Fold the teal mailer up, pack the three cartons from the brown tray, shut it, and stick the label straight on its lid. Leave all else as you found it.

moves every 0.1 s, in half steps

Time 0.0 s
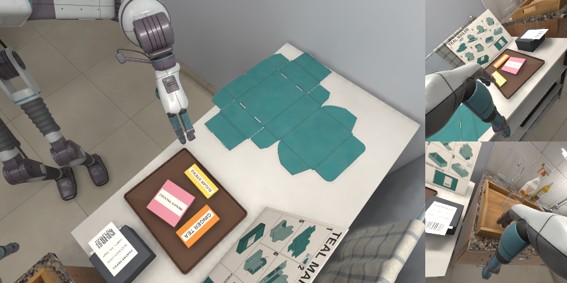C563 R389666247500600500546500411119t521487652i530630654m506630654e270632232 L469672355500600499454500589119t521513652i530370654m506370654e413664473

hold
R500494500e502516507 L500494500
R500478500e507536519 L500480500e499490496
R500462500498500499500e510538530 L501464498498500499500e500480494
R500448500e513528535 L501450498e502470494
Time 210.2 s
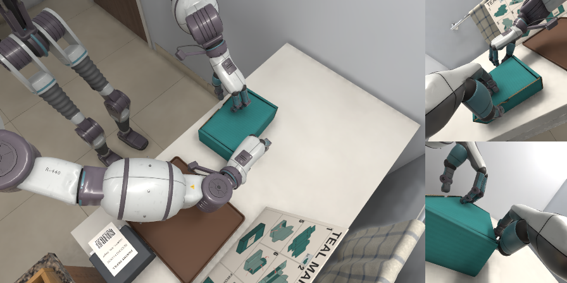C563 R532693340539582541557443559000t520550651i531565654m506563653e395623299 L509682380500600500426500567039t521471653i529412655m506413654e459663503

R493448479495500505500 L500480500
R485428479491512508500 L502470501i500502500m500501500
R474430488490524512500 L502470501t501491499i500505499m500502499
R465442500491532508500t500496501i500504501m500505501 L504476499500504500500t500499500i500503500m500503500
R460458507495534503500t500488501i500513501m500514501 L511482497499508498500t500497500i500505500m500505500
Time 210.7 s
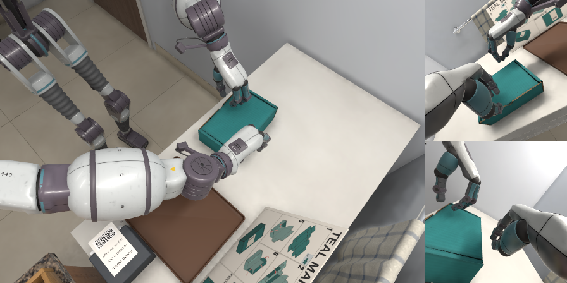C563 R526677337540587528571451551000t520547652i531567655m506566654e387604286 L510675380500600500427500568026t522465653i529419654m506418654e461661502

R454480514496534499500t500484501i500519501m500519501 L520490497497512497500t499498500i500504500
R455490518499536496500t501487501 L524492496496514499500t500497500i500505500m500505500
R452494522500536494500 L526492495494514498500t500497500i500504500m500505500
R452498522500536494500i499502499 L526494497495514496500t500497500i500504500m500505500
R452496522500536494500t500500501i499499499 L524496496497516497500t500497500i500505500m500505500
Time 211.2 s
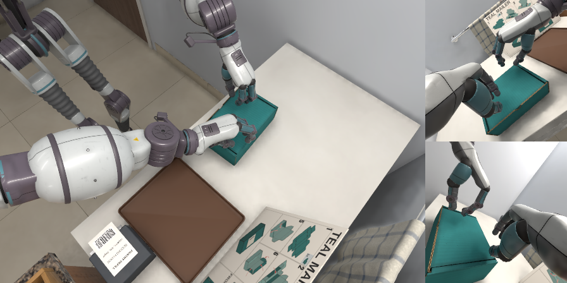C563 R514674341550586513582448526031t521532653i530584655m506583655e375595278 L516673379503600496436505577015t522461653i529426655m506426654e464658504

R454496524500536494500 L526496497497516497500t500497500i500505500m500505500
R454498522500538494500t500501500 L526496497494514498500t500497500i500505500m500505500
R454498522498538493500 L526494497494514498500t500497500i500505500m500505500
R455498525498536493500e498528506 L526494495495516496500t500497500i500505500m500505500
R455496525498536493500e507530510 L526494495495516496500t499497500i500505500m500504500
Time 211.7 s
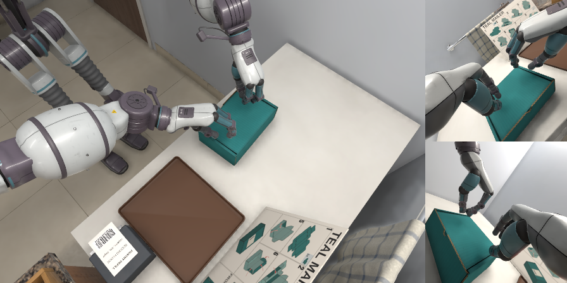C563 R502672347557582495582443498029t521533653i530583654m506583655e371599277 L523671378504600492448509585002t522456653i529434655m506434655e467654505

R457498525500538494500e513538514 L526496497494514498500t499497501m500503500
R458500523499538496500 L526496497496514499500t500496501
R458498523497538495500 L526492497497516497500t500495500
R458496523498538493500e527550531 L524494496495516496500t500497499i500501499
R457498525498536493500e532552534 L524496496494514498500t501489496i500507497m500503498
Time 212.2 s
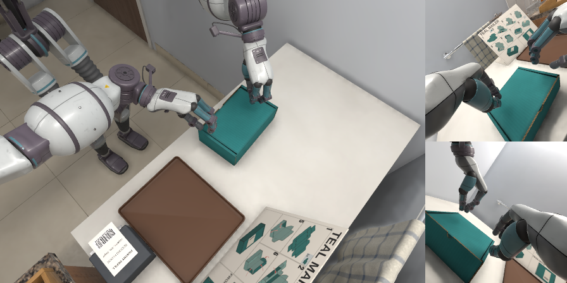C563 R490671352556579476574439471029t521533653i530583654m506583655e374611281 L530670376505599487461514591000t521452653i529436655m506436654e470651505

R460496524498538493500e536554540 L526494497494514498500t502482493i500512495m501506497
R459500526497538495500e539560546 L526496497497516497500t501488496i500508497m500503498
R464496525497536495500e537554546 L524494495497514497500t501497499i500503499m500499500
R477498514497524497500 L516498496496508499500t501500500i500501500m500498501
Lt500500499
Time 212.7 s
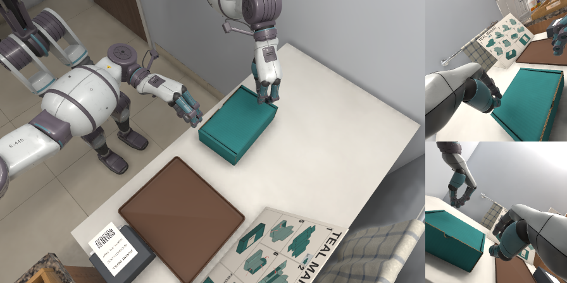C563 R480670356551577461561436453029t521533653i530583654m506583655e382623290 L535669375505598483471518594000t521450653i530436655m506437653e472649504

R502502501 Lt500499499
hold
hold
hold
R466506465495502495500e463496477 Lt501498500
R431512430491502489500e424490453
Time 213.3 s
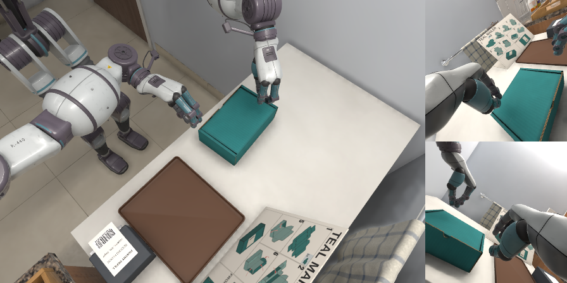C563 R478671354551575459560434454029t521533653i530583654m506583655e380623290 L535669376505598483471518594000t521451652i530436655m506437654e472649504

R411514412490502485500e403488445 Lt501497500i499502499
R411512410488502484500e402486451
R413514413487504486500e400484457
R417514414487504486500
R416514416487504486500e375502470
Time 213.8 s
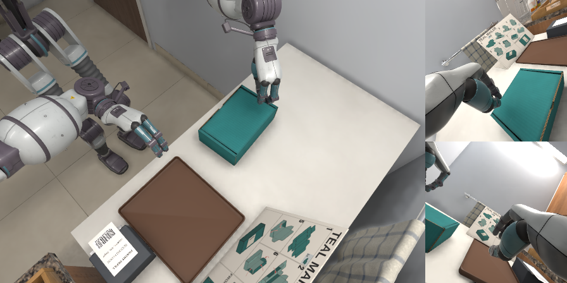C563 R456674330560563450549422460029t521533653i530583654m506583655e353619277 L535668375505598483471518594000t521451653i530436655m506437654e472649504

R415516413487504486500e376500477
R413516413487504486500e389486481
R417514414488502484500e402476485
R418516416487502486500
R421514419489504487500e397488497
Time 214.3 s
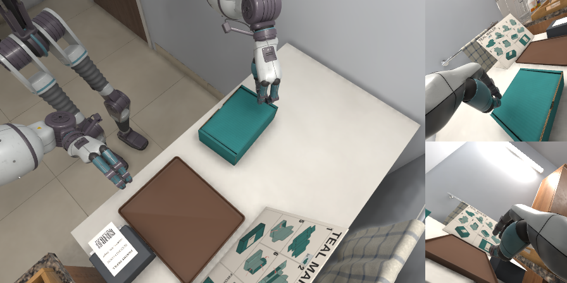C563 R433677308566549443538413468030t521533653i530583654m506583655e324616272 L535669375505598483471518594000t521451653i530436655m506437654e472649504

R421512419489504487500
R421514421489504487500
R433516422489504487500
R452522428491502489500e466488501
R488530440493502494500e500498500
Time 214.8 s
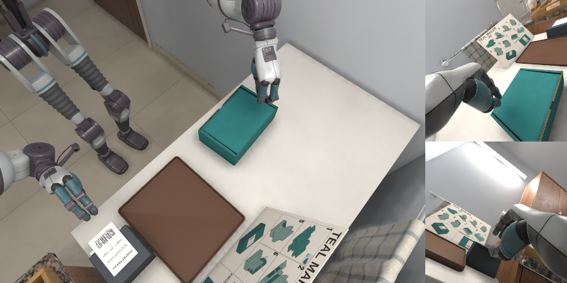C563 R415680287569536437526407476030t521533653i530583654m506583655e304612273 L535668375505598483471518594000t521451653i530436655m506437654e472649504

R518534453e521510500 Li500502499
R522522473
R509510492
hold
R498498501500500500500
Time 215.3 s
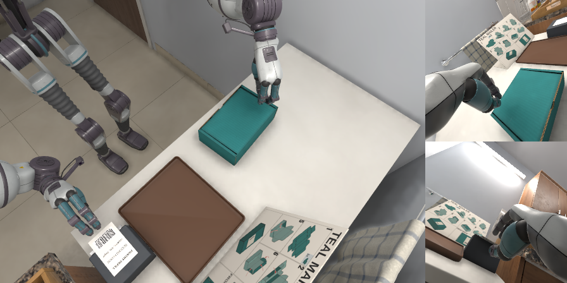C563 R418685281569534436525406477030t521533653i530583654m506583655e307613273 L535669375505598483471518594000t521451653i530436654m506437654e472649504

hold
R502502499t500502500i500499500m500498500
R516502488m500499500
R528500475t500506499i500497499m500498499
R531498471t500503500i500498500m500497500
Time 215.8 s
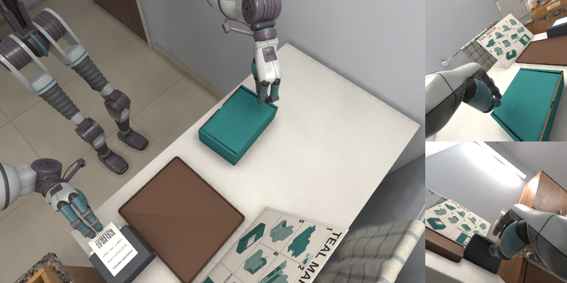C563 R420685278569534436525406477025t521536653i530581654m506581654e308613273 L535669375505598483471518594000t521451653i530436654m506437654e472649504

R526500476t500504500i500496500m500495500
R517500484t500503500
R511500491t500504500i500496500m500495500
R505500495t500504500i500496500m500495500
Rt500504500i500496500m500495500
